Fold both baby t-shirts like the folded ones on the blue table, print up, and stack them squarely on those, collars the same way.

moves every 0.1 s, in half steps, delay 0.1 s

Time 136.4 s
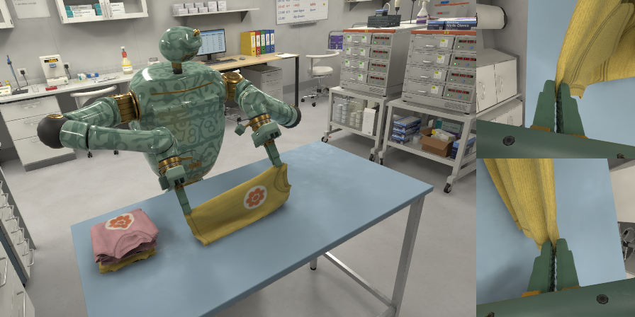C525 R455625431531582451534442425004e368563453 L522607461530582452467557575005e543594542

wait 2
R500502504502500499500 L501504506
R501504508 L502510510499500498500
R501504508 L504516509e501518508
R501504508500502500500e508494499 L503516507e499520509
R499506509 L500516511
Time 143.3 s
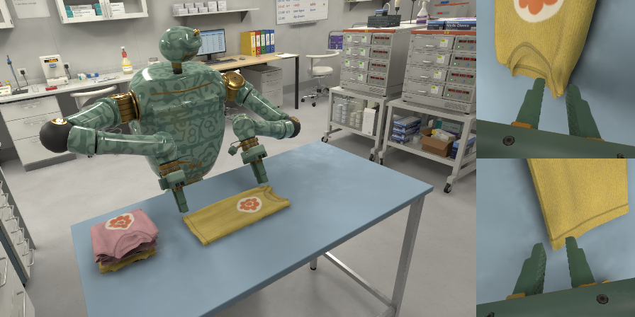C525 R446639456524590463547456423024e368566452 L512638492527585456457552574027e547614565

R500488504 L498488505
R499490503 L497490503
R500490500501498502500 L497490499501498502500
R502490499500494504503 L497490499500496504504
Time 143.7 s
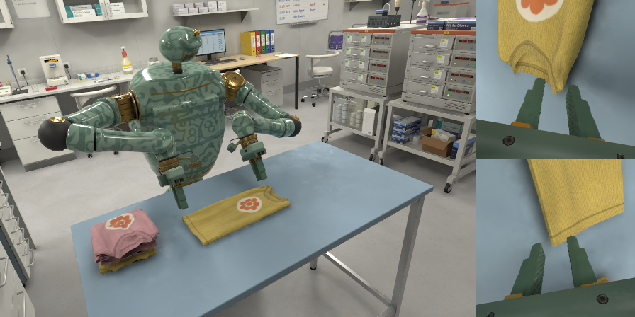C525 R446636456524590463547456423027e368565452 L511636493527586456457552574027e547612564

R506490498500492504500 L495490498498492505500
R509490496500490504500 L493490499499490507506
R513490494499488507500e514482498 L491490495499486507500
R515490494499484509504e522480499 L491492495499484509500
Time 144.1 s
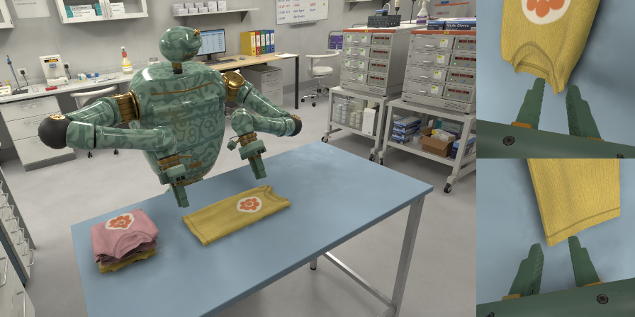C525 R447634456523591465552458426030e368563452 L510634493526586457452551572033e548611562

R517490495500480511500 L491492493498482512500
R519492494501478513500 L489492494499480513504
R523490492501476513500 L486490493499476513500
R525490492501474513504 L485490491498474516500
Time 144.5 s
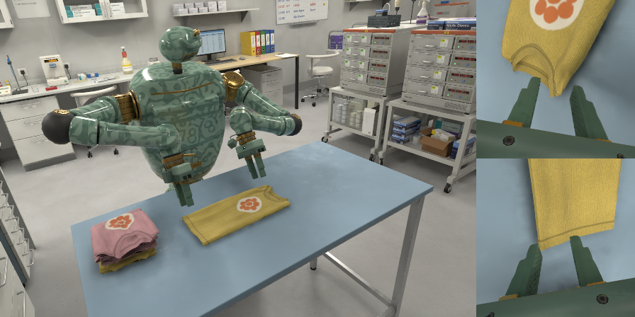C525 R450633454521592468565462434034e373560452 L508632491525588460439547564037e547608558

R527490491501470513500 L485490489498472516500
R526492489502468514500 L483492490498470516504
R528492490502468514500 L481492491499468518500
R530492489502468514504 L480494489499468518500e492486475
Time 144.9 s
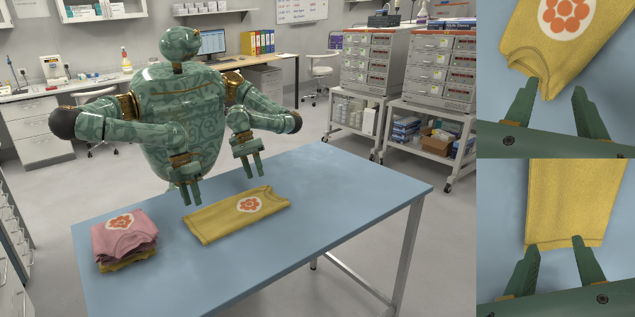C525 R456631452518595473580470449038e378557452 L505630489523590463423540550041e546604553

R530492489502466514500 L480494489501466517500e489486474
R530492489502464514500 L480492489501466517503
R533492490503464512500 L479492487501466517500
R533494490505466511500 L480494489500466515500
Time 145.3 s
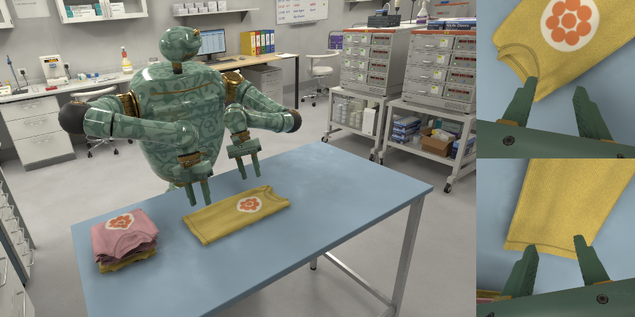C525 R462630449514597478593480470042e386554452 L501629487520593469409529529044e544600548

R533496490505466511500 L480494489500468515500
R531496491505468511503 L480496489502468514500
R530496494505468511500 L480496489501470513500
R530496494504470509500 L479496487501472513503e487490480
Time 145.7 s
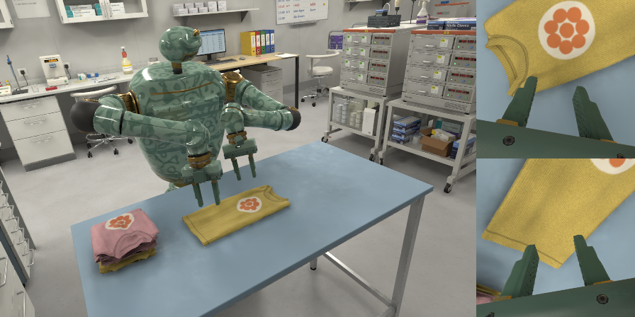C525 R469629447510598484599489493044e394554453 L497628484516595474402519506044e543596543

R529496496505472507500 L482496488503474512500e488492481
R529496496505476507500 L483498490504476509500e488492481
R524498496505478507500 L483498492503478507500
R523500499505480507500 L483498492501480508500
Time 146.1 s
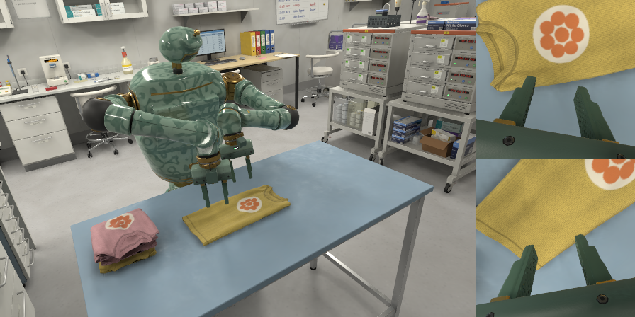C525 R475628446506599490599495513045e402554454 L493628482513597479401511487047e540594539

R524500501504482505500 L485500491501482508500
R524500501504484505500 L485502489503484507500
R524502501506484504500 L486502488502484506500
R522504501506484504500 L486502488502486506500
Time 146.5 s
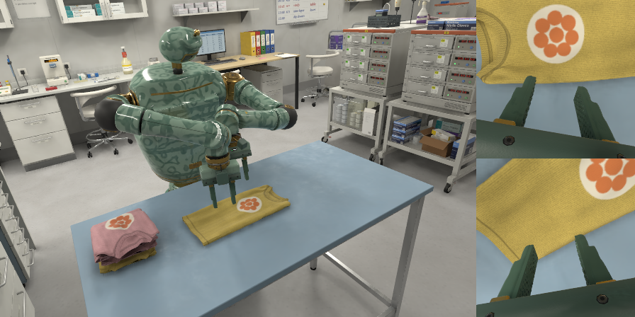C525 R480629446503600494597498526045e409555456 L490628480511598482404506474047e538592536

R523506503506486504500 L486504488502486506500
R523504503503486503500 L489506489504486505500
R523506503503486503500 L489506489504486505500
R523506503505486502500 L488506488502488506500
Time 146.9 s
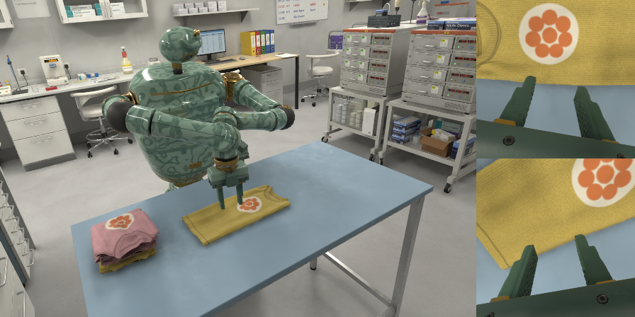C525 R485630446501600499593500536045e415557458 L488629477509599486407503463047e535591533

R521508504506488504500 L488508488502488504500
R521508504505490502500 L489508489503490503500
R521508504503490503500 L489508489503490503500e483510492
R519508505503490503500 L491508489502490504500
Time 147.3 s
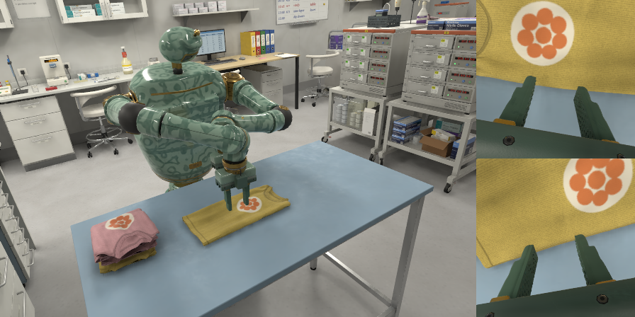C525 R490632446498600503589500545045e422560461 L485631474507599489410502456047e532591531

R519508505505490502500 L491508489502490504500
R519508505505492502500 L491508489503492503500
R517508504505492502500 L491508489503492503500
R515506504503494501500 L492506491502494504500
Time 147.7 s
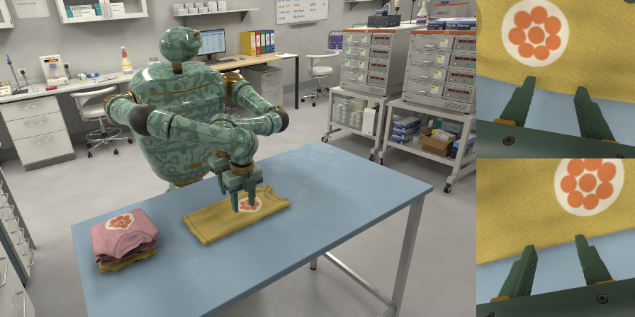C525 R494634447496600506586500551045e429563465 L483633472505600492414501449047e529593529

R511504504502496499500 L496504495501496502500
R503500503500498500500
R501498502
hold
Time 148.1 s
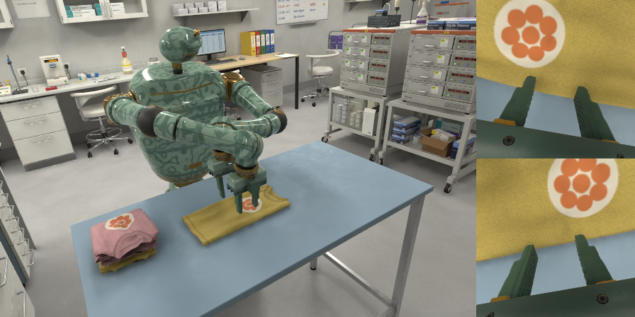C525 R497635448495600508584500554045e432565467 L482634471504600493415500447047e527593529

hold
R498508501 L498506501
R499516503 L496514502
R501524502 L496522502
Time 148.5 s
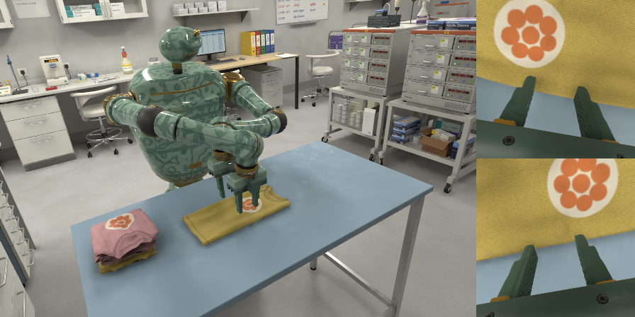C525 R497635448495600508584500554045e432566467 L482634471504600493415500447047e527593529

R503526501 L496526502
R501530502 L496528502
R499528503 L496528502
R501524502 L498524501
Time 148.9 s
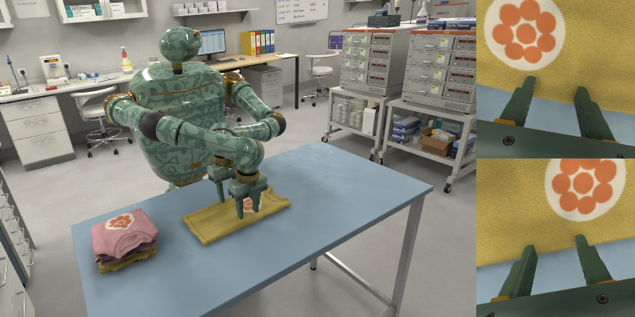C525 R497641448495600508584500554045e433569468 L482640471504600493415500447047e526597529

R501520502 L498518501497500499497
R501512502499502498500 L498510501497500499496
L499502503500500500500
L499498503500500500503
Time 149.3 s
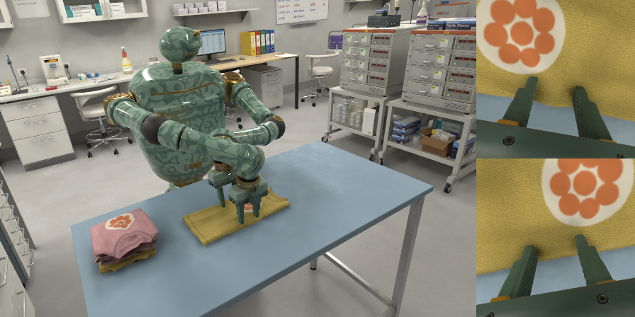C525 R497645448495600508585500553045e434572468 L481644471505600492415500447043e526600530

hold
L500500500
hold
hold
hold
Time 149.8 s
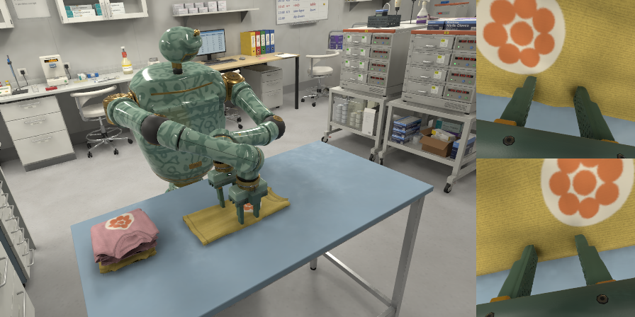C525 R497645448496600507585500553045e433572468 L481644471505600492415500447046e526600530

hold
R498500501
R498502501 L500502500
R498506501 L500504500
R500506500 L498504501
R501506502 L498504501
R499506503 L501504502
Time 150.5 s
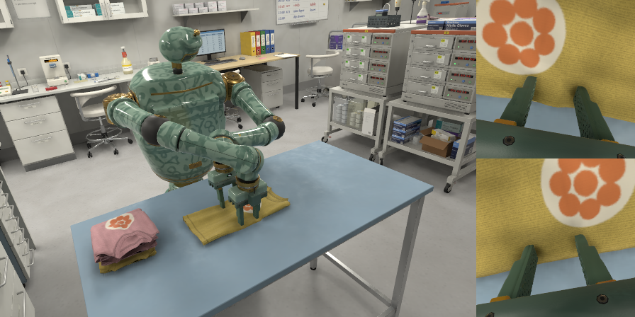C525 R497646448496600507585500553045e433573468 L481645471505600492415500447045e525600530

L501504502
L500504500
R498506501 L500504500
hold
R498504501501500502490 L500506500500500500490
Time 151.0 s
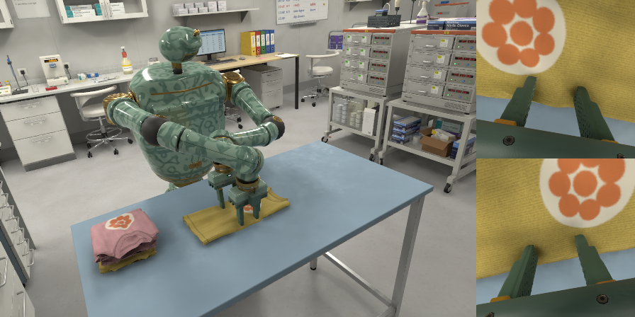C525 R497647448496600507585500553045e433573468 L481645471505600492415500447045e525601530

hold
R500506500
L501504502
R498506501500498500490 L501504502502500499490
